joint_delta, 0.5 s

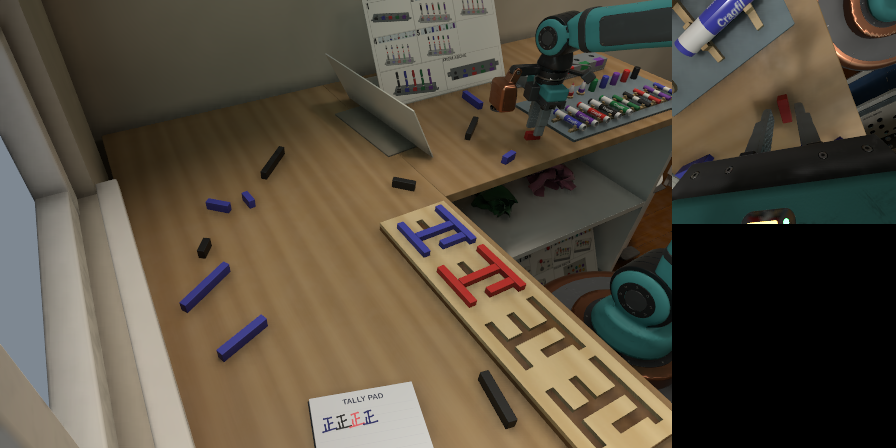R joints 17 -16 128 0 68 -67, 446 -119 33, 0 0 -100, -76 64 0, 30. Base. Camera 92 987 644, 51 -56 -66, -74 -67 -1

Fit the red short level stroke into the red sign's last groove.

R499503509500488502500 B500500500
